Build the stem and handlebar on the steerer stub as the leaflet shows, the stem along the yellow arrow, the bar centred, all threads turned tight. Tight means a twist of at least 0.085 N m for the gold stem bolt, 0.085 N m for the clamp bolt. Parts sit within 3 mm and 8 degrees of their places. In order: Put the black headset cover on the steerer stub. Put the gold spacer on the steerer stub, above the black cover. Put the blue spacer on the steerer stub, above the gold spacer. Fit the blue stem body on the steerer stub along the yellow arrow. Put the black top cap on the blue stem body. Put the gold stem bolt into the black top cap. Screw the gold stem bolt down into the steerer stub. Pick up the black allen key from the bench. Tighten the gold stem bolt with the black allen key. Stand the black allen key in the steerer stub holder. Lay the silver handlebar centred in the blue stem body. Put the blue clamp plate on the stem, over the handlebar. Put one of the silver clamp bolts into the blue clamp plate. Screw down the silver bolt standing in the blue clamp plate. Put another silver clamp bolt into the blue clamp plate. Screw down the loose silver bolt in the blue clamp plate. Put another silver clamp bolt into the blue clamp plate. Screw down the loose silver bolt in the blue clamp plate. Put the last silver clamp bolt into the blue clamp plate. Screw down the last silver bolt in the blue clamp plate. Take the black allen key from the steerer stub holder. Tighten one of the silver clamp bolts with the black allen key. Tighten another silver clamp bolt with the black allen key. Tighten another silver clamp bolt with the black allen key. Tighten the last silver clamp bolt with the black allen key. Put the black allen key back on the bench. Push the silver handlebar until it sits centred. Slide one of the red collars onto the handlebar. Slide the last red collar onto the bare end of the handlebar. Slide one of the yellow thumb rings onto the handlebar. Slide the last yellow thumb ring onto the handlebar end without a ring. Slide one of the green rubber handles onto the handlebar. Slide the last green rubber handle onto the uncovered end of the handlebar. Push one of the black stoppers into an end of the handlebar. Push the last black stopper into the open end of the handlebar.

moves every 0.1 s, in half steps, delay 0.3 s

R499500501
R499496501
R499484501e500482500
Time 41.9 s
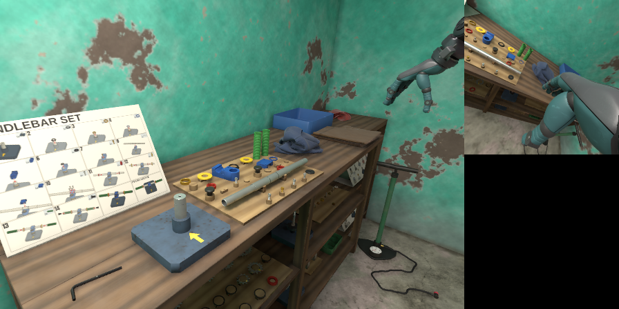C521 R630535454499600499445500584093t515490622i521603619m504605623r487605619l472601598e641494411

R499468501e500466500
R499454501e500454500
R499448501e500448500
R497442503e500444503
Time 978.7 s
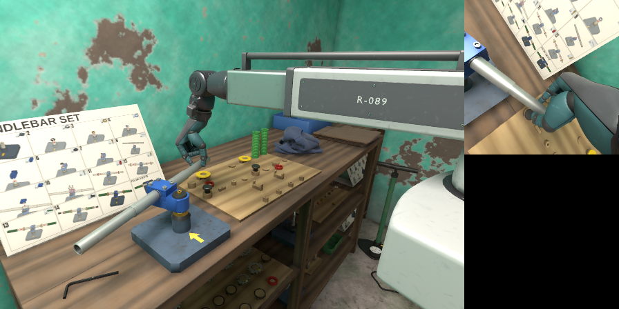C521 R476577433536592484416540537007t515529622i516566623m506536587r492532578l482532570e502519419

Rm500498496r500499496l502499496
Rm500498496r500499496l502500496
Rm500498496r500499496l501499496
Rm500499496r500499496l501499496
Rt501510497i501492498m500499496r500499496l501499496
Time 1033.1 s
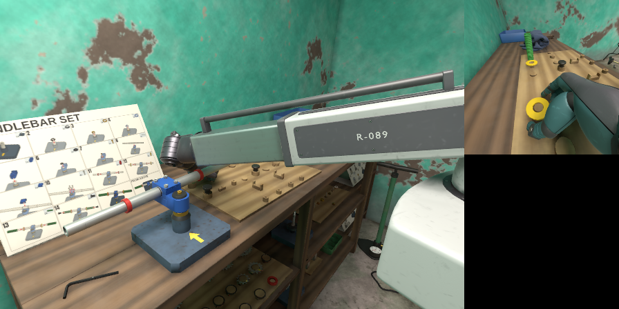C521 R477602468480577560595500531037t515509622i515586623m506536587r492531578l482532570e481558414

Rt500505500i500494500
Ri500496500
Ri500494500
Ri500493500
Ri500496500
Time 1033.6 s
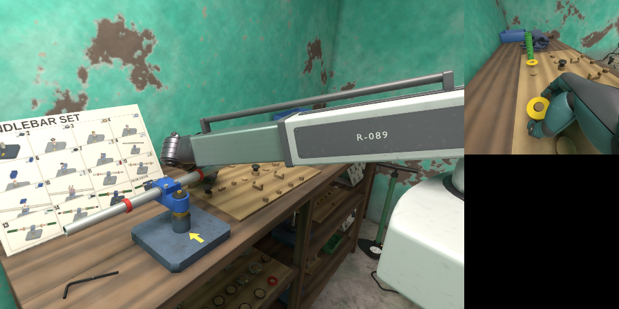C521 R477602468480577560595500531032t515512622i515582623m506536587r492531578l482532570e481558414

Rt500502500i500499500
Rt500503500
Rt500504500
Rt499500500
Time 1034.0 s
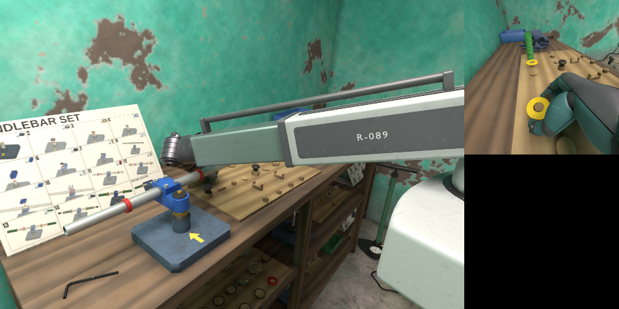C521 R477602468480577560595500531028t515515622i515580623m506536587r492531578l482532570e481558414

Rt500503499i500493500m500500499
Rt500507499i501488500m500498496r500499496l501500497
Rt501508499l501499496
Rm500498496r500499496l502499496
Rm500498496r500499496l501499496
Rm500498496r500499496l501500496
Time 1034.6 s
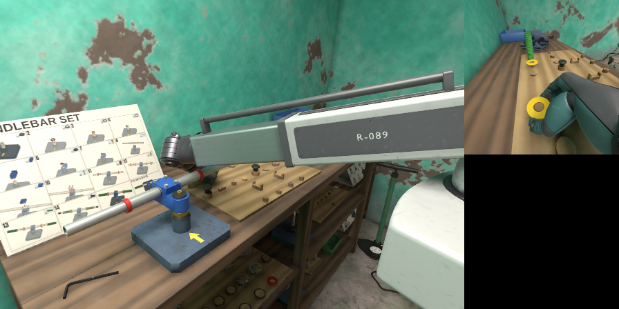C521 R477602468480577560595500531026t515516622i515579623m506535584r492531577l482532568e481558414

Rm500499496r500499496l501499496
R500496503m500499496r500499496l501500496
R500478503m500499496r500499496l501500496
R500458500m500499496r500499496
R496434490500496497500t500509498m500499496r500499496l500500498
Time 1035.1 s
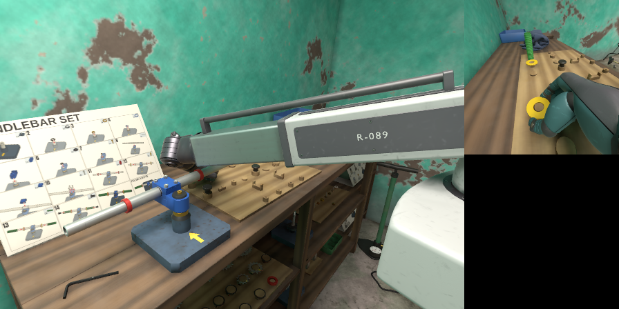C521 R477602468480577560595500531025t515516622i515579623m506533579r492529571l484530562e481557414

R489416477500492494500
R486408467499490490500m500500497r500500497l500500499
R484406463499490490500
R480410455499486487500
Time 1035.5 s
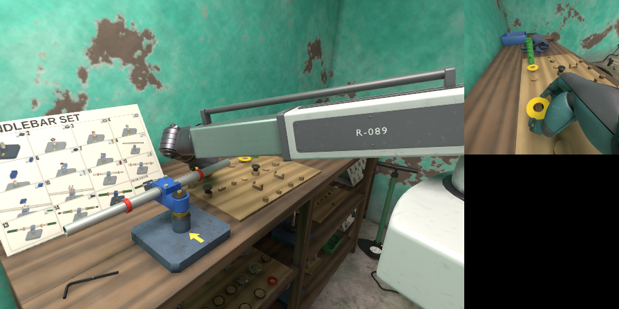C521 R476591466480578560594499533024t515516622i515578623m507532574r492528567l484531558e481546411

R475420447501482483500t501509499m500501498r500501498
R471438440499478479500
R468458437499474476500
R468478434501474475500
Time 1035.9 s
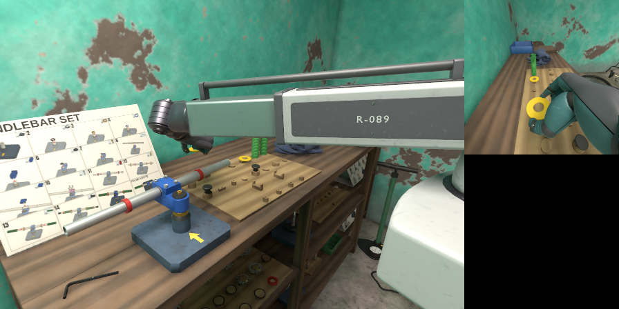C521 R471570456481580557590491542024t515516622i515578623m507532571r492528565l483531557e479530400

R470490435501474475500
R470498438501474475500
R470500438501476475500
R470500435502476473500
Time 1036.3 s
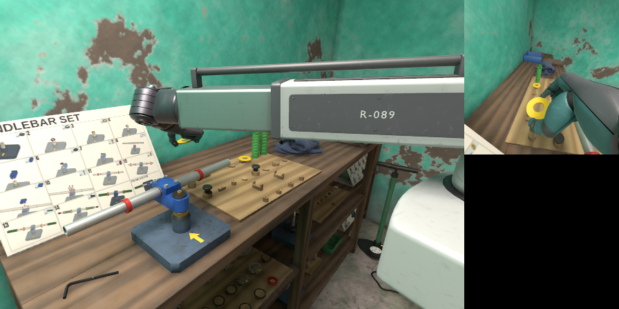C521 R464562441486583554577475558025t515516622i515578623m507533570r493529565l483531557e475527385

R470502435502476473500
R470502435502476473500
R470500435502476473500
R468500434505476473500
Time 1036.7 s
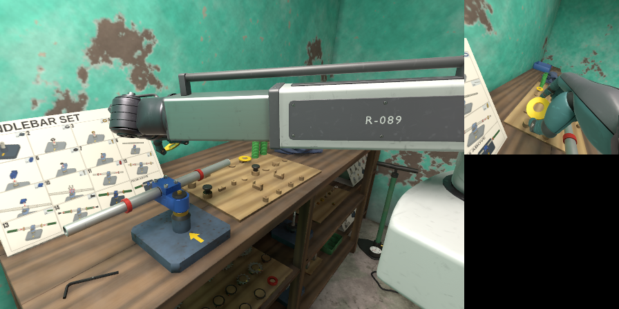C521 R458562427493585553558460571025t515516622i515578623m507533570r493529565l483531557e472529371

R468500434505478473500
R468500434505478473500
R468502434505478473500
R468502434507478472500
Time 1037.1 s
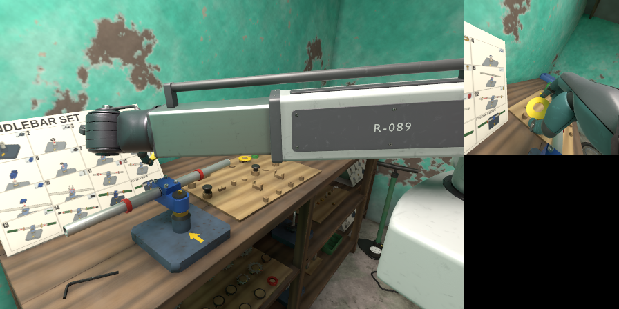C521 R452562414500584555538449578025t515516622i515578623m507533570r493529565l483531557e469531360

R468502434507478472500
R468502431508478473500
R468502431509480472500
R468502431509480472500
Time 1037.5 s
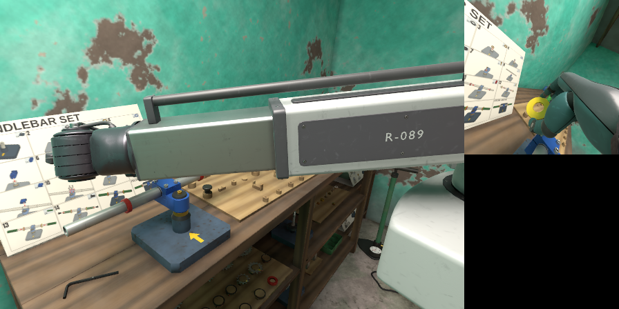C521 R445562398508580559512440579025t515516622i515578623m507533570r493529565l483531557e466534345

R468502431509480472500
R467502430511480473500
R467502430514480474500
R467504427514482474500
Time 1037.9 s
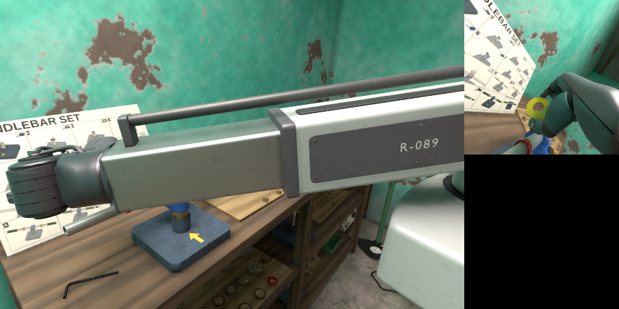C521 R437562381516572568483435574025t515516622i515578623m507533570r493529565l483531557e462539327

R464508424514482474500
R462516418514484474500
R465524418514486476500
R479522446510490485500
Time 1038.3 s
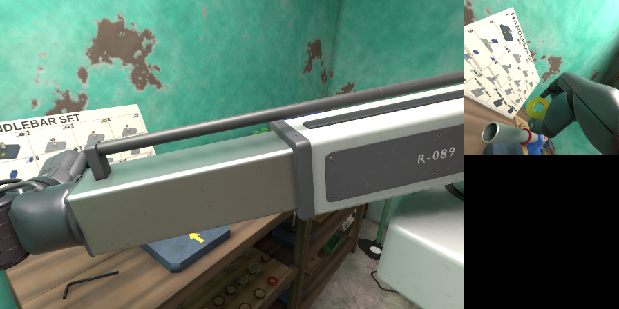C521 R429563364520561577459434563025t515516622i515578623m507533570r493529565l483531557e458544311

R498516477506494492500
R504508496502496496500
R503502503
hold
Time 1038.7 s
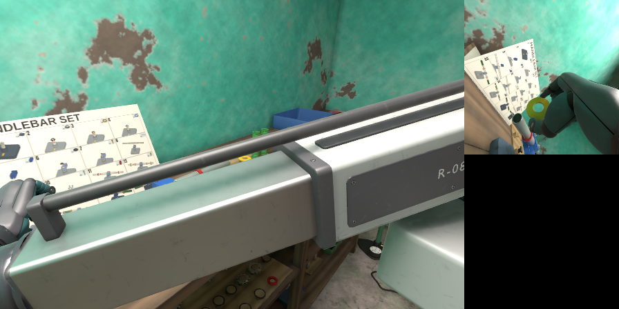C521 R423567350521550584444436552025t515516622i515578623m507533570r493529565l483531557e456551300

hold
R500520506
R498542510501502499500
R498548513
